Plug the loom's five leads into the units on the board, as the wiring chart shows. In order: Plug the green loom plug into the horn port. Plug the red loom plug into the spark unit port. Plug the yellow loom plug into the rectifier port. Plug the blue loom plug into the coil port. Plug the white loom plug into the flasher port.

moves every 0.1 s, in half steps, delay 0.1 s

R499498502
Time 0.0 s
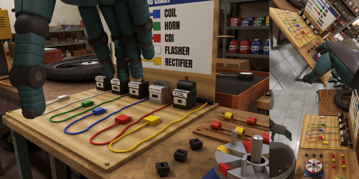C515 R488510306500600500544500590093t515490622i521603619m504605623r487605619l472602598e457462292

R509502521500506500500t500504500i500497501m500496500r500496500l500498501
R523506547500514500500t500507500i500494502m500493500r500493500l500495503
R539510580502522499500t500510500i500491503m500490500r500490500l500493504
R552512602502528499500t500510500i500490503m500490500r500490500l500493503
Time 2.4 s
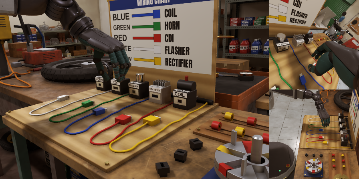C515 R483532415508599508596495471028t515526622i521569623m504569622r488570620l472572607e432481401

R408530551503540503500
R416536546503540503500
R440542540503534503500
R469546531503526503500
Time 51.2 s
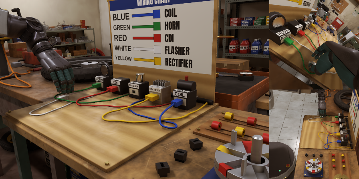C515 R441549453509599508576498436026t515528622i521570623m504569622r488570619l473572608e400494443

R489526485i500499500
R483516477t500498501
R485508480
R489504487
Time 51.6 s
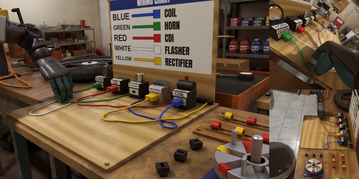C515 R439553450509599509576499436027t515526622i521569623m504569622r488570619l473572608e399498441

hold
Rt499499500
hold
Rt498498500r499500501
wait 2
Rt499502500i500499500m500498500r500496500l500498500
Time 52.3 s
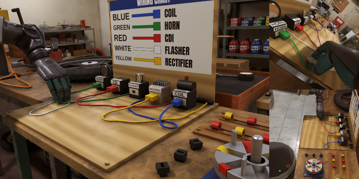C515 R438554449508599509576499435027t516527622i521569623m504569622r487570620l473572608e397498439

Rt499504500i500497500m500496500r500493499l500496500
Rr500493499
Rt500504500i500497500m500496500r500494500l500497500
Rt500504500i500497500m500496500r500495500l500496500
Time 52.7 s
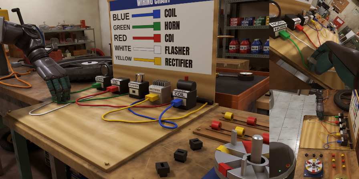C515 R438554449508599508576499436021t515530622i521567623m504566622r487564619l473568608e397498439

Rt500504500i500497500m500496500r500495500l500496500
Rt500499500i500499500m500496500r500494500l500494500
Ri500502500m500496500r500494500l500494500
Rt501508498i500497500m500499500r500500499l500497500
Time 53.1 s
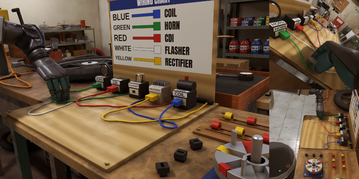C515 R438554449508599508576499436017t515531622i521565623m504562623r487559620l472563608e397498439

Rt502520493i500490498m500497498
Rt503529487i500484496m500494497
Rt503530486i499483495m500492497r500499500l500499500
hold
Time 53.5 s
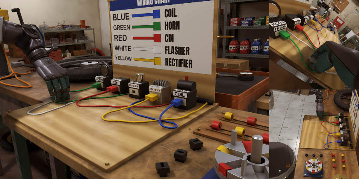C515 R438554449508599508576499436014t515534621i521564623m504562623r487559619l472560608e397498439

Ri499483495
Ri500482495m501490496
hold
hold
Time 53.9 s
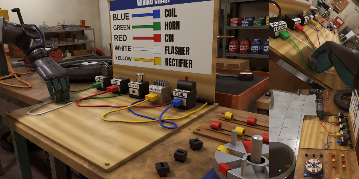C515 R438554449508599508576499436013t515535621i521565623m504562623r487558620l472559608e397498439

hold
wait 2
Rt503525488i499484496m500492497
Rt502513494i499491498m500497498r500504500l500505500
Rt500498500i500500499m500504500r500509500l499510500
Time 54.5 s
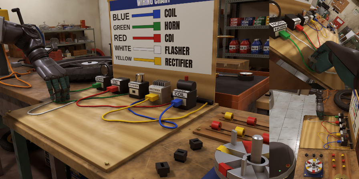C515 R438554449508599508576499435013t515535621i521565623m504562623r487558620l472559608e397498439

Rt500492501i500503500m500506500r500510500l501507500
Rt500491501r501508500l501506500
Rt500492500i500502500m500505500r501505500
Rm501503500r500504500l500502500
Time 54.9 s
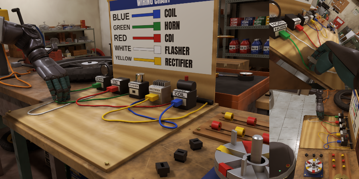C515 R438554449508599508576499435022t515530622i521567623m504567623r487567619l473568608e397498439

Rt499495500
R501502498500504500500
R500502494500514500500t500504499i500498500r500499501
R500500494500516500500t501514496i500493498m500497499r500496501l500496500
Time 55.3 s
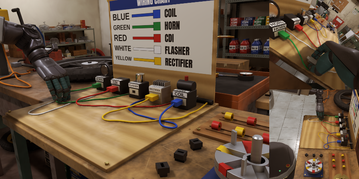C515 R438554448509599508575499434027t516527621i521568623m505569622r488569619l473570608e397498439

R501500496t502523492i500488497m500494498
Rt502522491i500488497m500494498
Rt501510497i499493499m500498500r500497499
Rt501506498i499493499l500499500
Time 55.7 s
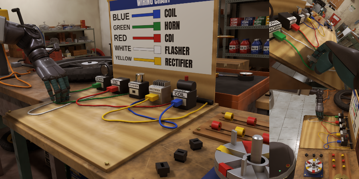C515 R438554447509599508571499429014t516537619i521566622m505566621r488566620l473566608e398498440

Rt500504499i499494499r500497500l500498500
Rt500502500i500495499r499497500l500498500
Rt500500501i500497500m499499501l500498500
Rt500499501m499500501
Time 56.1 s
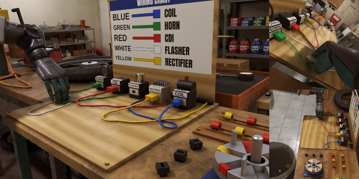C515 R438554447509599508571499430015t516535620i521566623m505566622r488564620l473565608e398498440

Ri500498500r500498500l500499500
Rt501508498i500494499m500497499r500497500l500498500
Rt502518493i500488497m500494498
Rt503526488i499483495m501492497r500497499
Rt503526488m501492497l500499500
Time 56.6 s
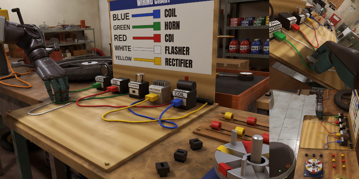C515 R438554447509599508571499430014t516535621i521564623m504565622r487562620l472562608e398498440

Rt503525488
Ri500482495r500498500
Rt503525488m500491497r500498500l500499500
Rr500497500
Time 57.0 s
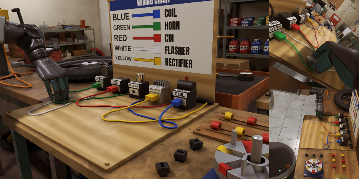C515 R438554447509599508571499430013t516536621i521565623m504564622r487561620l472561608e398498440

hold
hold
R516490510
R532478521
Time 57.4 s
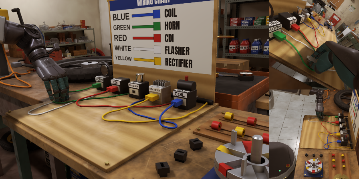C515 R438554447509599508571499430013t516536621i522565623m504564623r487559620l472560608e398498440

R548466531498498499500
R557460533498496499500
R569462520498496499500
R578472502
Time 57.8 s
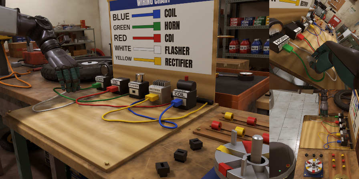C515 R446547453509599507572498430013t516536621i522565623m504565623r487558620l472560608e406493445

R577484481499496498500
R575494466
R573498457499498498500
R574500455499498498500
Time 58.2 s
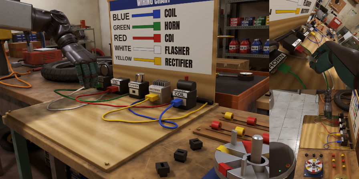C515 R464543448509599506573497432013t516536621i522565623m504565623r487558620l472560608e419491443

R574502455497496497500
R573504457
R572512461
R569522466499498498500
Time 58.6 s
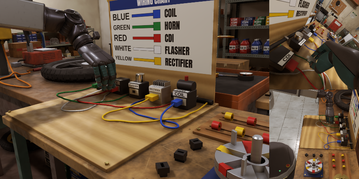C515 R477543440510599505575496434013t516536621i522565623m504565623r487558620l472560608e431491436

R554528483
R539526502498498499500
R524518510
R513508512
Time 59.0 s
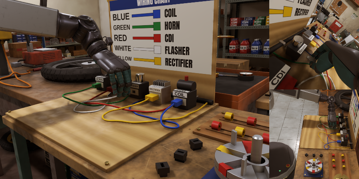C515 R490549436510599504576495435013t516536621i522565623m504565623r487558620l472560608e441496433

hold
hold
hold
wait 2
R503500505499502498500
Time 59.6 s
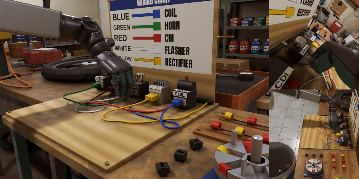C515 R490549437511599504575494435013t516536621i522565623m504565623r487558620l472560608e443497435

R506500508
R508500510
R508500508
R508500508
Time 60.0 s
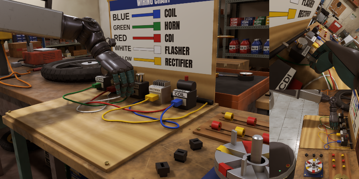C515 R492549439512599503575493434013t516536621i522565623m504565623r487558620l472560608e444497436

R508500508500502500500
R508500510
R508502510500504500500
R510502511500504500500
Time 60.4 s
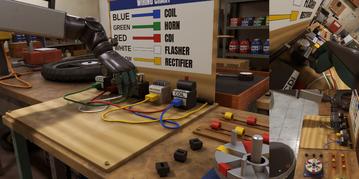C515 R493549440512599503574493433013t515536621i522565623m504565623r487558620l472560608e445497438

R509502513500504500500
hold
hold
hold
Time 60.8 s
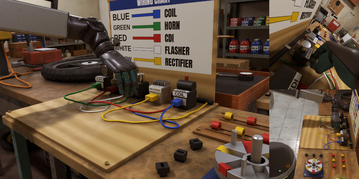C515 R494549441512599502572493431013t514537620i521564623m504565623r487558620l472560608e447497440

Rt505525487i500505500m501490496r500499500l500499500
Ri500512501
Rt505525488i499513501m501488496
Rt505522489i499513500m501486495
Rt506521490i500511500
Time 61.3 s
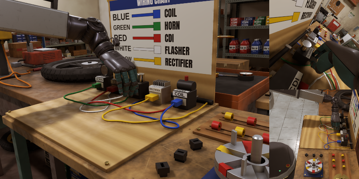C515 R493550441512599503572493431016t513539619i521573624m504567623r487559620l472559608e447498441

Ri501509499m500485495
Ri501509499
Ri500509499
hold
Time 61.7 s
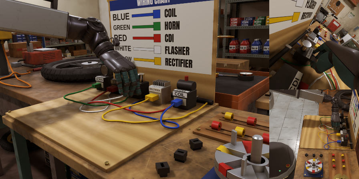C515 R493549441512599503572493431023t513539620i521588623m503567624r487559620l472559608e446497441

hold
hold
R509502506
R510502509
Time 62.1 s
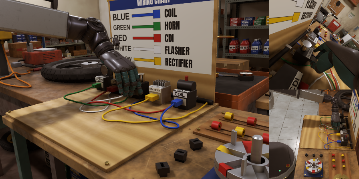C515 R493549441512599503572493431026t513539620i521594622m503567624r487559620l472559608e446497441

R513502512
R518504517
R520504520
R518502517i501506499r501497499
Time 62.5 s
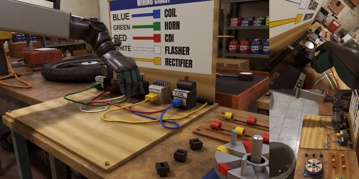C515 R495550443512599502572493431026t513539620i521594622m502567624r487559620l472559608e448498442

R517502513501500498500r502496498
Rr503494497
Rr503491497
Rr503491497
R512506511t505500499i499474503m501502498r500509500l500513500
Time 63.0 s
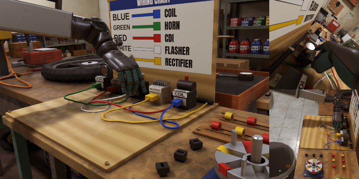C515 R496549444512599502572493431029t512539620i522600620m502567624r487559620l472559608e449498444

R505506505t505473502i499478503m501512498r501522499l500515500
R497502497t505465501i499488501m501517498r500523499l500518499
R485492480t504462499i500497500m501516499r501527498l500515498
R474476464t503477498i500503500m501511500r501514499l500514497
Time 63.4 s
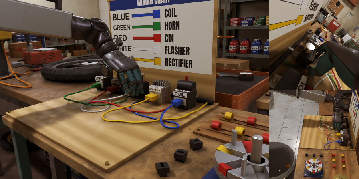C515 R496550443512599502572493431055t516512622i521584623m504581622r487580619l472577607e449498443

R472442464500500500500t499495500i500507500m500507501r501508501l500511497
R475414471t498505502r500502501
R472402472t498507502r500500501
R469406469
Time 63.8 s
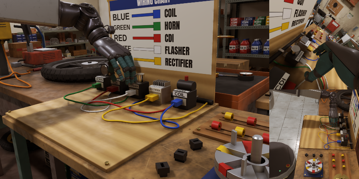C515 R490536436512599503572493431073t516502622i521590623m504590623r488592619l472590604e443488436

R470424474r500499500
R474442479
R485464488
R491480494
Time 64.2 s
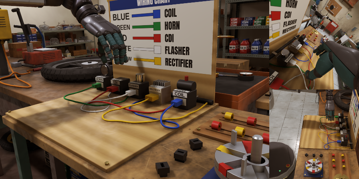C515 R484521431512599503572493431070t515505622i521590623m504590623r488590619l472590604e436474430

R496494499
R500498500
hold
hold
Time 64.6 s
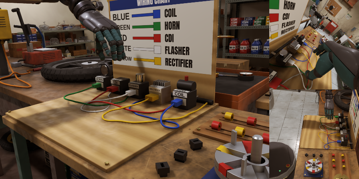C515 R483519430512599503572493431070t515505622i521590623m504590623r488590619l472590604e435472429

hold
hold
hold
hold
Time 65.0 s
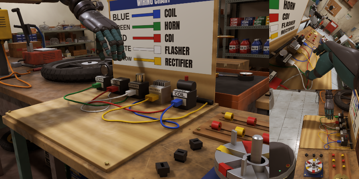C515 R483519430512599502572493431070t515505622i521590623m504590623r488590619l472590604e435472429

hold
hold
hold
hold
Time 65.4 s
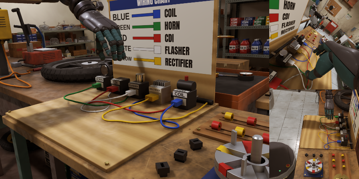C515 R483519430512599502572493431070t515505622i521590623m504590623r488590619l472590604e435472429

done
